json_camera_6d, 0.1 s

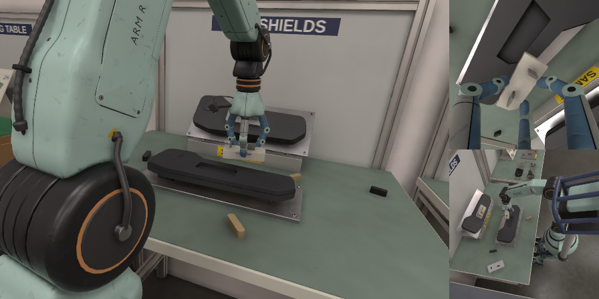R 55 -8 682, -2 92 40, 18 -39 90, 50, tips 0 -36 147, 27 16 146, -27 16 146. Base. Camera 317, 8 -95 -32
{"arm": {"position": [0.055, -0.008, 0.682], "rotation": [-0.983, -0.087, 0.163, 0.184, -0.389, 0.903], "gripper": 0.050, "thumb": [0.000, -0.036, 0.147], "index": [0.027, 0.016, 0.146], "middle": [-0.027, 0.016, 0.146]}, "base": [0.000, 0.000, 0.000]}

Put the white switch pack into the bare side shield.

{"arm": {"position": [0.014, -0.005, 0.670], "rotation": [-0.956, -0.120, 0.269, 0.294, -0.380, 0.877], "gripper": 0.034, "thumb": [0.000, -0.030, 0.145], "index": [0.029, 0.012, 0.146], "middle": [-0.027, 0.013, 0.145]}, "base": [0.000, 0.000, 0.000]}
